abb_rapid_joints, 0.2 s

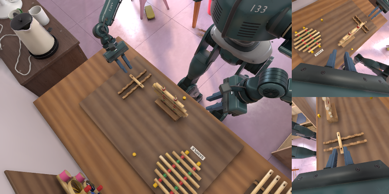R joints 75 69 -94 90 -48 60 -87, 448 -279 916, 2 70 -72, 100 -3 0, 20. L joints 100 66 -88 134 -90 62 19, 391 137 1079, 34 -45 -82, -79 -61 1, 25. Torso joints 421. Base. Camera 679 217 1721, -21 -36 -91, -72 68 -10
T_ROB_R: MoveAbsJ [74.9,69.3,-94.4,90.2,-48.3,60.4,-86.6], vmax, fine, tool0;
T_ROB_R: g_MoveTo 20.1;
T_ROB_L: MoveAbsJ [99.6,65.6,-88.1,133.9,-89.9,61.7,18.6], vmax, fine, tool0;
T_ROB_L: g_MoveTo 24.8;
Set_torso [421.2];
Set_base [0.0,0.0,0.0];

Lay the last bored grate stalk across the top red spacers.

T_ROB_R: MoveAbsJ [73.3,68.0,-94.5,88.6,-48.0,60.2,-88.7], vmax, fine, tool0;
T_ROB_L: MoveAbsJ [98.2,72.0,-84.9,125.3,-75.3,63.0,-8.2], vmax, fine, tool0;
Set_base [-0.2,0.0,0.0];
